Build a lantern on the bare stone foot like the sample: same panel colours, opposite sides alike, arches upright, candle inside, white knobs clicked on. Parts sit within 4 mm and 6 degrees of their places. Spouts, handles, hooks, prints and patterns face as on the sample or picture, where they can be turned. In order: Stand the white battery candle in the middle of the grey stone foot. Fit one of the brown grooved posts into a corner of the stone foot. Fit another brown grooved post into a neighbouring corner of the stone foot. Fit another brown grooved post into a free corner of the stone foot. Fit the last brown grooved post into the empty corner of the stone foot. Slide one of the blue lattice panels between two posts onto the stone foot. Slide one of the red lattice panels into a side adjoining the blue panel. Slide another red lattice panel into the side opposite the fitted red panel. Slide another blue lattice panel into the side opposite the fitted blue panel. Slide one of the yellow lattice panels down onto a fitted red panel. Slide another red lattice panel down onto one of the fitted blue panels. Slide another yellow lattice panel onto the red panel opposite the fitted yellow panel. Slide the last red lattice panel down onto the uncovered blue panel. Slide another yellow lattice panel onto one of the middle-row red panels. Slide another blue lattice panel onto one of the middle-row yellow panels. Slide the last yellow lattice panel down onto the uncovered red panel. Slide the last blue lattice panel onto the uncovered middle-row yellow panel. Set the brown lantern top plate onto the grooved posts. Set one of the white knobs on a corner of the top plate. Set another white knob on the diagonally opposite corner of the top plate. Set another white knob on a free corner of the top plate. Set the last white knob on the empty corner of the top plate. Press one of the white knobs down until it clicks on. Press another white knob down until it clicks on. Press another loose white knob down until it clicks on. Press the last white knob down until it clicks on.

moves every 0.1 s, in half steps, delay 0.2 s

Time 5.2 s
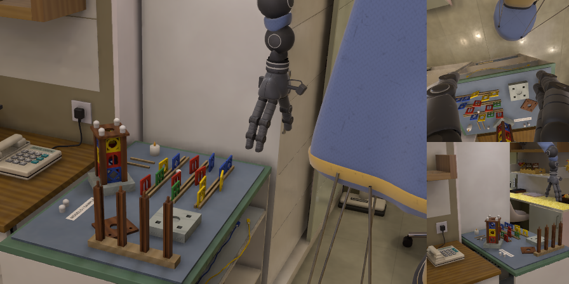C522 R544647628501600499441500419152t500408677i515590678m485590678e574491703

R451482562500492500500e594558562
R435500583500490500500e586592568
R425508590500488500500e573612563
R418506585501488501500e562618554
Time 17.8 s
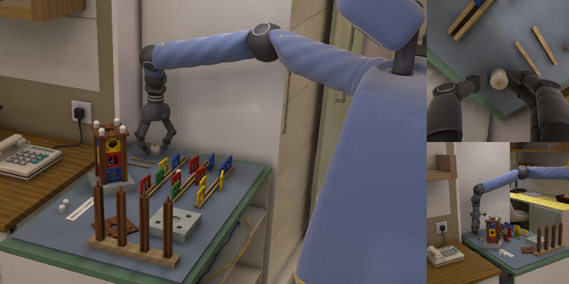C522 R455717756500600501409500459045t500465677i515533678m485533678e544600696

Rt500505500i500495500m500495500
hold
Rt500505500i500495500m500495500
Rt500505500i500495500m500495500
Rt500505500i500495500m500495500
Rt500505500i500495500m500495500
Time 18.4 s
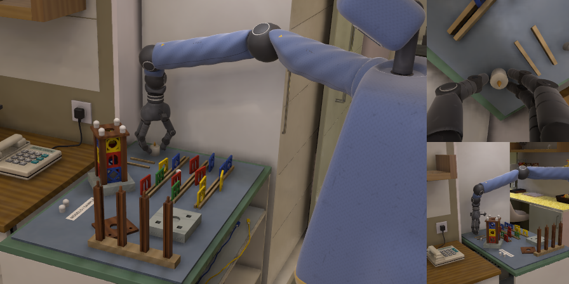C522 R455717756500600501409500459036t500470677i515528678m485528678e544600696

Rt500501500i500495500m500495500
Rt500504499i500497499m500497499
Rt500508497i500495498m500495498
Rt500512496i500494497m500493497
hold
Ri500492498m500492498
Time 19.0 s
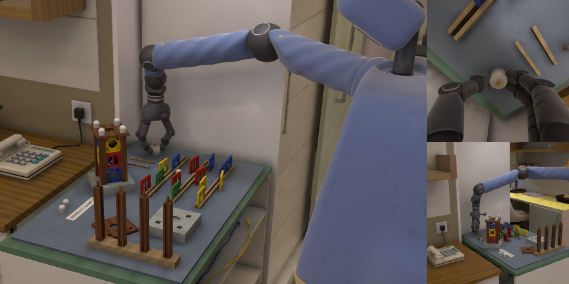C522 R455717756500600501409500459029t500473677i515524678m485524678e544600696

R502494496
R502484496
R502470496
R503446494
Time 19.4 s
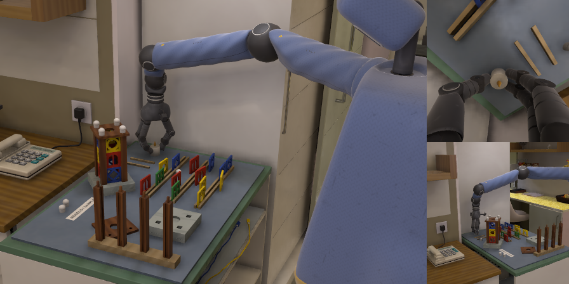C522 R455717756500600501409500459027t500475676i515524678m485524678e544600696

R505426490
R507414469500498500500
R509416445499494499500
R513438414499492499500e538450514
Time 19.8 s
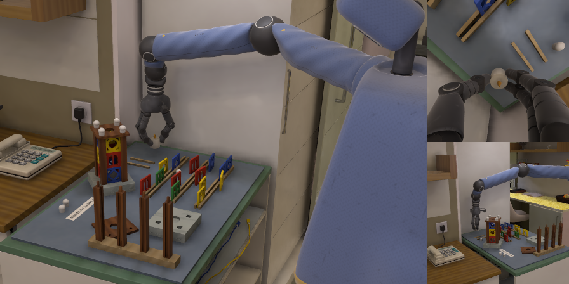C522 R455707755500600501409500459027t500475676i515524678m485524678e547594697

R515470390499490499500e545466518
R517492377499488499500e542482518
R515502376497488500500e533490515
R515506373497488500500
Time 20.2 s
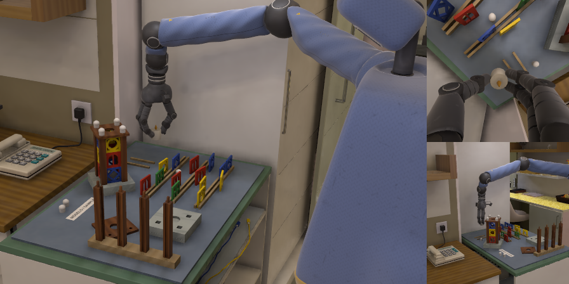C522 R457695739500600501411501454027t500475676i515524678m485524678e558582702

R517506375497488500500
R517506372499488499500
R518506373499488499500e500500500
R517506372497488500500e496502498
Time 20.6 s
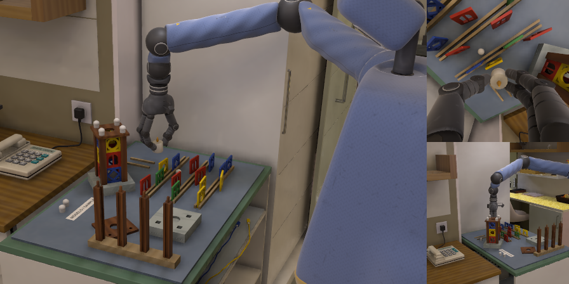C522 R460696713500600501416500446027t500475676i515524678m485524678e566579705

R515504373497488500500e492504497
R517506375496488498500e483506494
R517506375499488499500e478506491
R515506373499488499500e471480481
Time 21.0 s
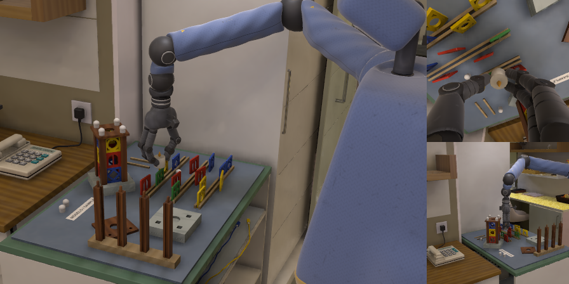C522 R464697686499600501421500439027t500475676i515524678m485524678e566578705

R515506373497488500500e464470473
R515504373497488500500e460486475
R517506377499488499500e461500479
R515506396499490499500e462506480
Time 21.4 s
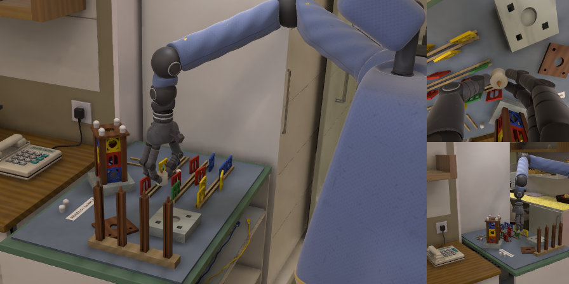C522 R468699660500600501427500432027t500475676i515524678m485524678e560573701

R511504415497492500500e467508482
R508500441
R505498465499498499500
R502498482
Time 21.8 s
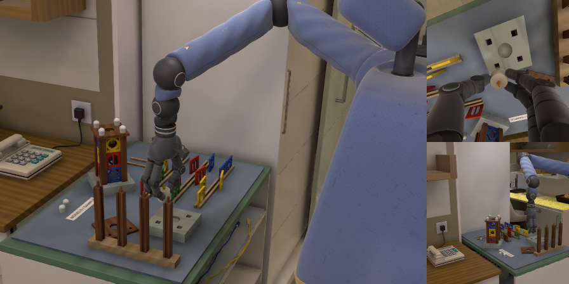C522 R471700640500600501431500427027t500475676i515524678m485524678e552573696

hold
hold
hold
hold
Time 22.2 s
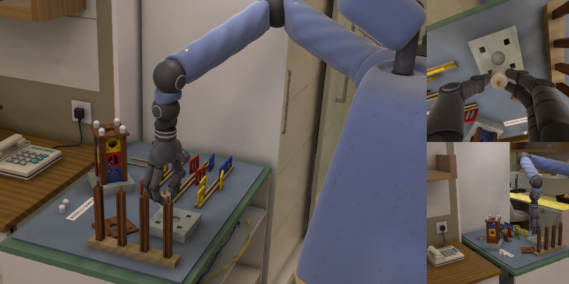C522 R471700633500600500433500426027t500475676i515524678m485524678e550573695

R500498497
hold
R499500499
hold
R500498497
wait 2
R507502493
R515508486
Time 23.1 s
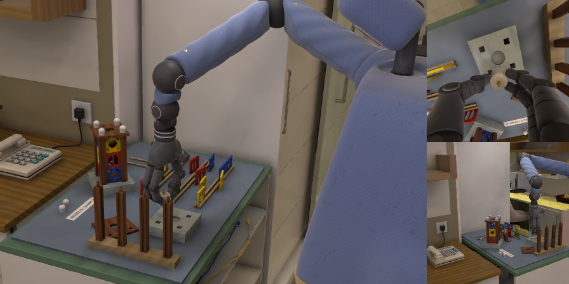C522 R471701633500600500433500426027t500475676i515524678m485524678e549573695

R523516481501498501500
R529520475
R529524475
R522524479e498518504
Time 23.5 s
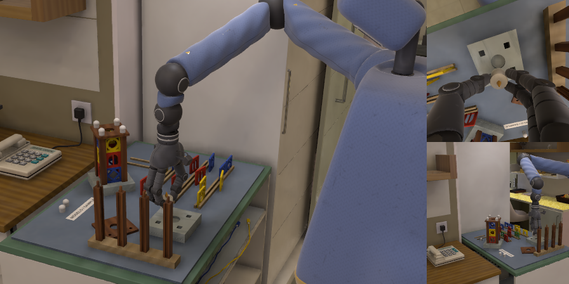C522 R473702632500600500433500426027t500475676i515524678m485524678e550575695

R512520489e499510501
R503518494
R500514497
R500512497
